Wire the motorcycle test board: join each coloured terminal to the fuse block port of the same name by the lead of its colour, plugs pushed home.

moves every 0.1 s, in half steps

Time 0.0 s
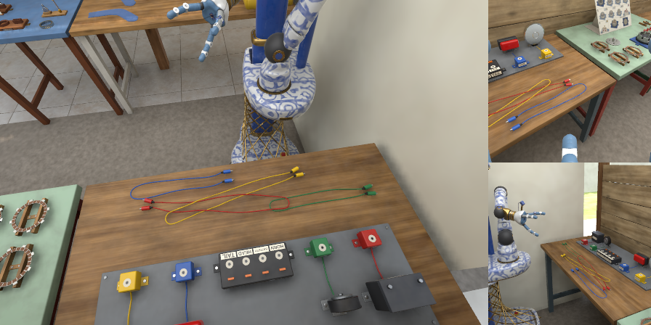C559 R466586412453519414425542551142t500418647i571541647m429541647e575554463

hold
B502496500
B506486500
B513471500
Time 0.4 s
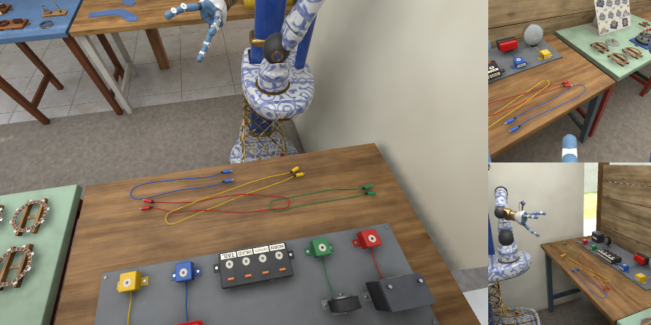C559 R463586410452519414425542551142t500418647i571541647m429541647e573554462

B519459500
B523450500
B524446500
B523446500
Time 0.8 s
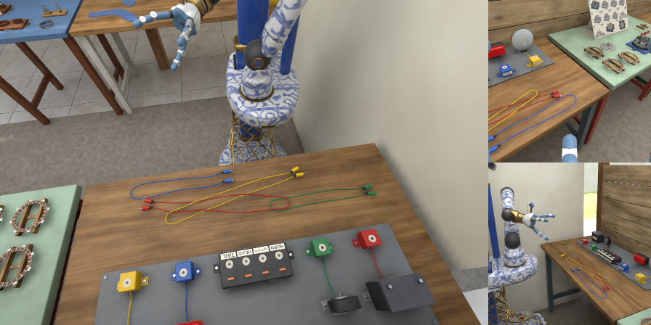C559 R443586399453519414425542551142t500418647i571541647m429541647e554554451

B521452500
B517461500
B512474500
B506488500
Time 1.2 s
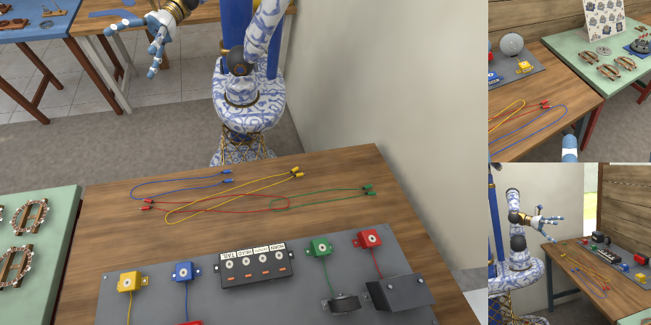C559 R429586392453519414425542551142t500418647i571541647m429541647e538554443

hold
hold
hold
hold
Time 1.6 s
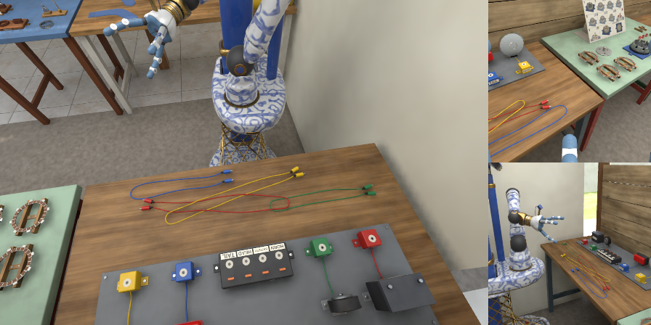C559 R429586391453519414425542551142t500418647i571541647m429541647e537554442

hold
R500506496504496500500t500502500i498499500m502499500
R498512488510490500500t500508500i493496500m507496500
R495524478520482501500t500512500i490494500m510494500
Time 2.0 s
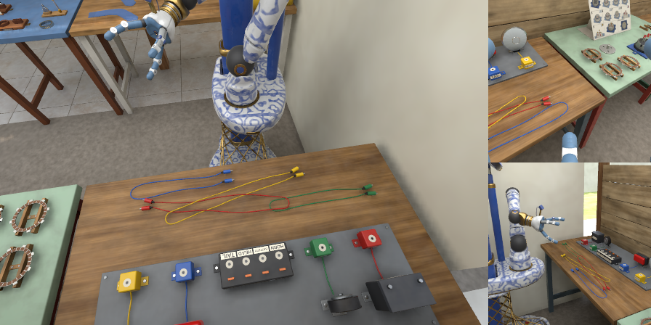C559 R429588390457523413422539549136t500424647i566538647m434538647e536553443

R495536470528474503500t500511500i491495500m509495500
R493544466534470505500t500508500i491495500m509495500
R493548466536468505500t500506500i491495500m509495500
R493552468536466507500t500505500i491495500m509495500
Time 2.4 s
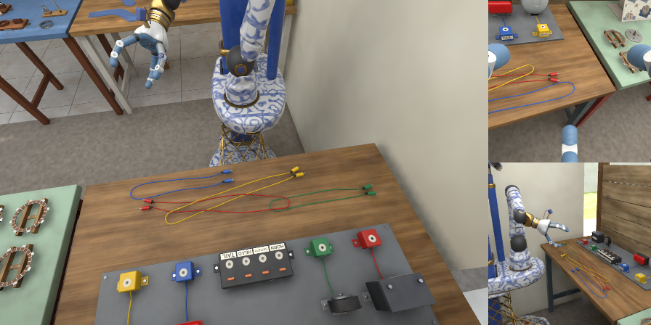C559 R428598383475544414411525539110t500435647i554531647m446531647e523548443

R493554468536464507500t500505500i491495500m509495500
R493556468536464509500t500507500i491495500m509495500
R491556468536464511500t500508500i491494500m509495500
R491558470535462515500t500508500i490494500m510494500
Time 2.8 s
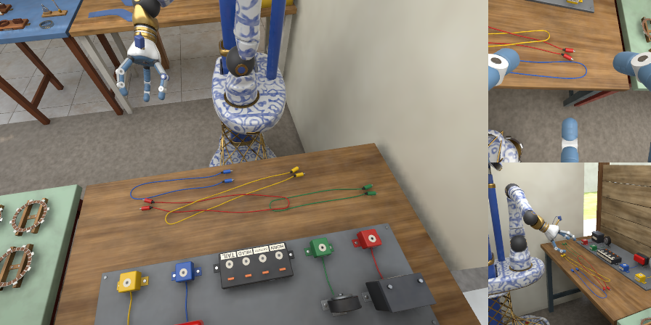C559 R427611376493564424402511518088t500444647i543525647m457525647e508544442

R491558470535460515500t500508500i490494500m510494500
R489560468535460517500t500508500i490494500m510494500
R487560467535460517500t500508500i489494500m511494500
R487560467533458519500t500510500i489494500m511494500
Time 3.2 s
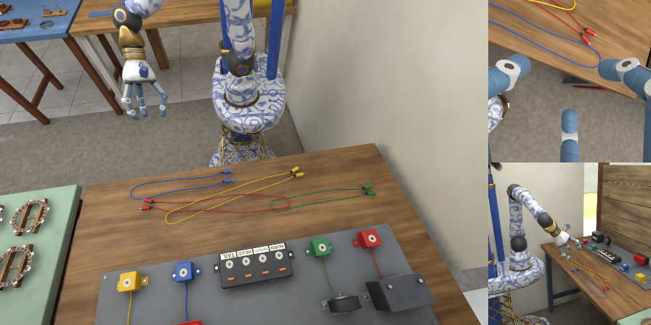C559 R425623371503580440400499493066t500452647i533519647m467519647e493544439

R487560465533456521500t500512499i489494499m511493499
R485560463533456523500t500512499i490494499m510494499
R484558459531456523500t500513500i495497500m505497500
R486556457531454523500t500512500i496498500m504498500
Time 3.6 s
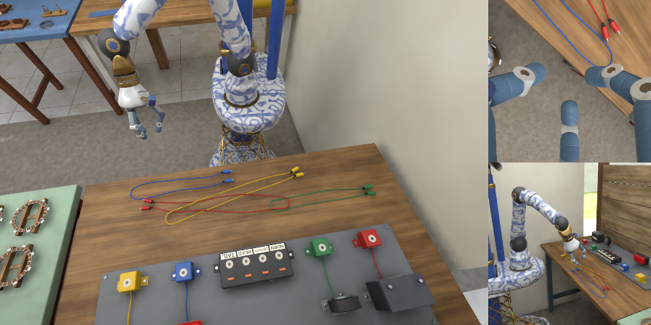C559 R421637363506593465411489455037t500469647i521512647m479512647e478546433

R486556455531454525500i499500500m501500500
R486554451529454527500t500507497i487493495m513493495e446528450
R486552447527452527500t500502500i499499500m501499500
R488550443527452527500t500504499i495497498m505497498
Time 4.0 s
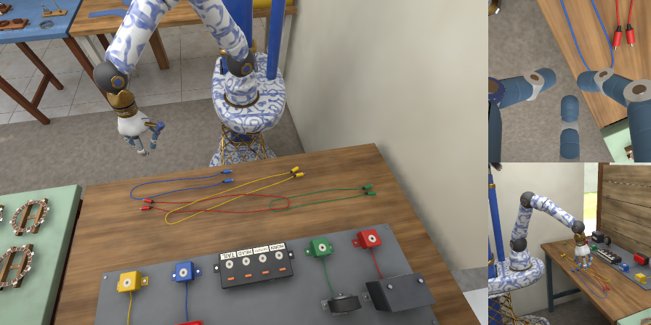C559 R417649353497599486435487425023t500477646i515509645m485509645e466552423

R490548440527452529500t500513495i487492492m513492492
R495546436525452529500t500499501i502501501m498501501
R497544434523450529500t500497502i507504503m493504503
R503540430523450529500
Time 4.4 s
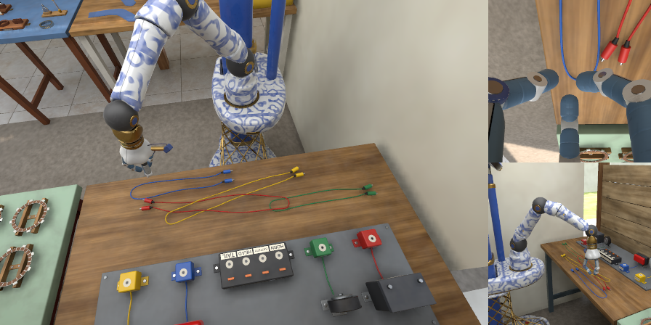C559 R416658339479598500468493406022t500479646i516509645m484509645e461560407

R507538428521452529500t500498501
R511534426519454529500
R515532429517454527500i501501501m499501501
R516526439515462523500
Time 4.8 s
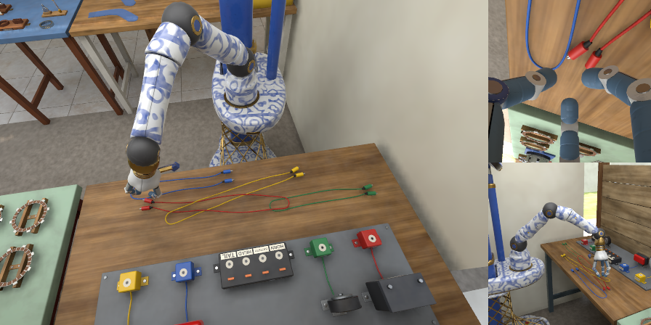C559 R418665324460592504501505400027t500478646i519511646m481511646e464569392

R514518451511470518500
R509512466507480514500
R507508480504486508500
hold
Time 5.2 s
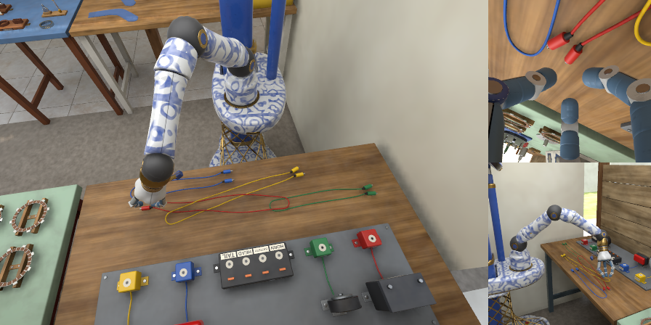C559 R419667317453588502514510402028t500478646i519511647m481511647e467574385

R502500498
hold
hold
R492492506502492500500
R488486510504486498500e485492515
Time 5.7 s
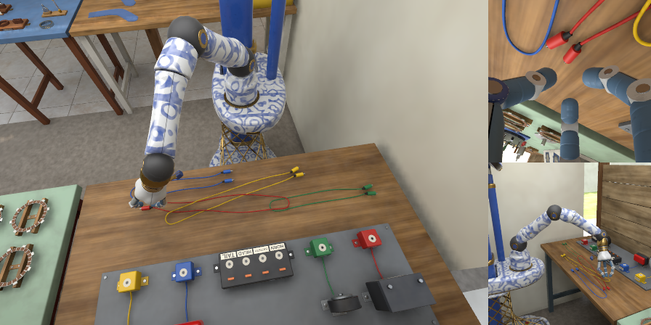C559 R419667317452588502517511402028t500478646i519511647m481511647e467573386

R488494510502486500500e485490517
R490504506498490502500
R496506502496494502500
R498502502
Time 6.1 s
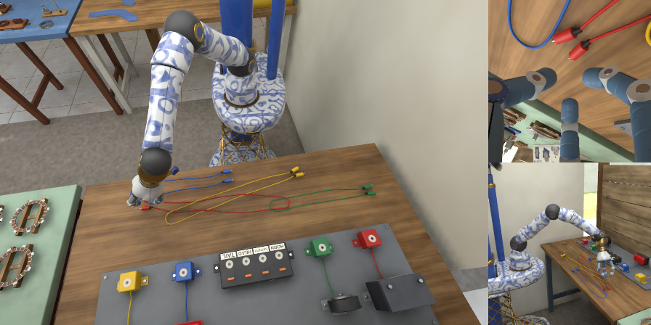C559 R417667318452588498524511404028t500478646i519511647m481511647e465571389

hold
hold
R486516495
R474534491
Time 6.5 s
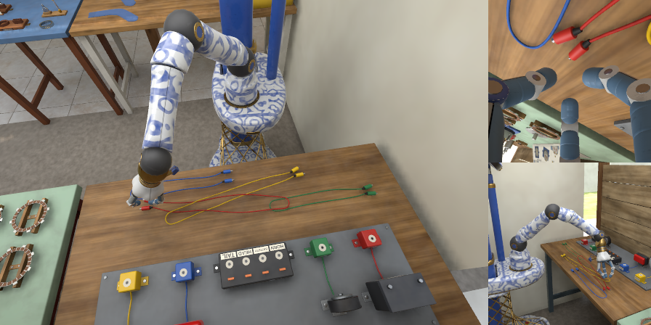C559 R416668318452588497524510404028t500478646i519511647m481511647e464572388

R470558489
R476570489
R488562496
R496544498
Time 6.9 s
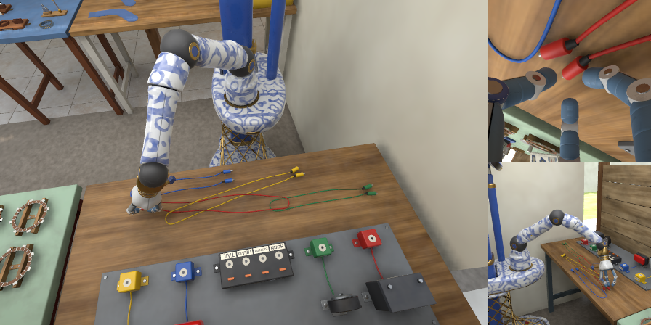C559 R411681316452588498524511404028t500478646i519511647m481511647e461580383

R500528502
R500520500t500502500i497498500m503498500
R498520502t500504500i498498501m505497500
R496522502t500504500
